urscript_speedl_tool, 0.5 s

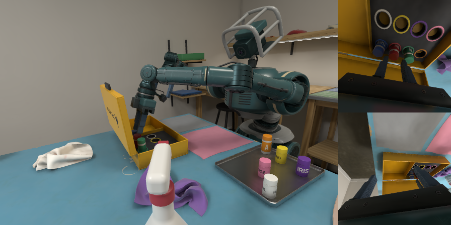R -57 172 912, -33 86 -38, 76 0 -65, 100. L -132 242 622, -30 94 -16, 47 0 -88, 34. Base. Camera 338, -2 29 96, 100 6 0

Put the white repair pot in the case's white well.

speedl(in_tool([0.000, 0.000, 0.000, 0.00, 0.00, 0.00]), a=5) # right
rq_move(23) # right
speedl(in_tool([0.064, 0.158, -0.047, -0.03, 0.02, -0.09]), a=5) # left
rq_move(150) # left
set_base([0.000, 0.000, 0.000])
